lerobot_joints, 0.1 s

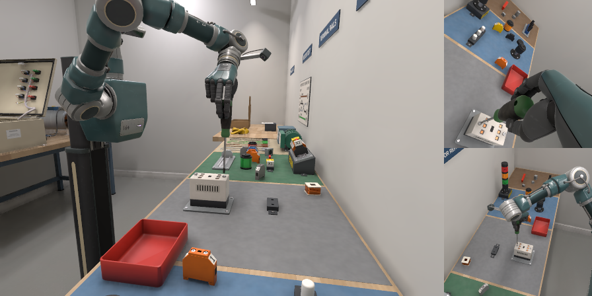R joints 134 19 -124 91 109 -109 138, 516 -122 267, -4 -3 -100, 7 -100 3, 24, tips 15 26 124, 23 66 125, 6 65 125, -11 43 56, -22 42 50. Torso joints 599. Base. Camera 713 -770 302, -30 94 -19, 95 30 0
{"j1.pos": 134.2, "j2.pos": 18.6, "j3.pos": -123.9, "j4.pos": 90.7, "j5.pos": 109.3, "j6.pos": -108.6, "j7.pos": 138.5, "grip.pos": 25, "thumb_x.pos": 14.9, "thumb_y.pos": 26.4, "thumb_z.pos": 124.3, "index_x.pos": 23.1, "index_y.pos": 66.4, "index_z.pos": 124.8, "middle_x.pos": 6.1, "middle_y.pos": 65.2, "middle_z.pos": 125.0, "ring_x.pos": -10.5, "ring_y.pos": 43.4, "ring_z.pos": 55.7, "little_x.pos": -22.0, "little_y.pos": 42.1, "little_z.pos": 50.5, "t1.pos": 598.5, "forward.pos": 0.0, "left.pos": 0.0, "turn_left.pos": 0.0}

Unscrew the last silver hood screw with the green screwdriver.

{"j1.pos": 134.2, "j2.pos": 18.6, "j3.pos": -123.8, "j4.pos": 90.7, "j5.pos": 109.3, "j6.pos": -108.6, "j7.pos": 138.2, "grip.pos": 10, "thumb_x.pos": 17.8, "thumb_y.pos": 50.7, "thumb_z.pos": 116.3, "index_x.pos": 21.0, "index_y.pos": 49.8, "index_z.pos": 119.1, "middle_x.pos": 5.8, "middle_y.pos": 58.1, "middle_z.pos": 122.8, "ring_x.pos": -10.7, "ring_y.pos": 43.7, "ring_z.pos": 55.5, "little_x.pos": -21.6, "little_y.pos": 42.1, "little_z.pos": 50.4, "t1.pos": 598.6, "forward.pos": 0.0, "left.pos": 0.1, "turn_left.pos": 0.0}
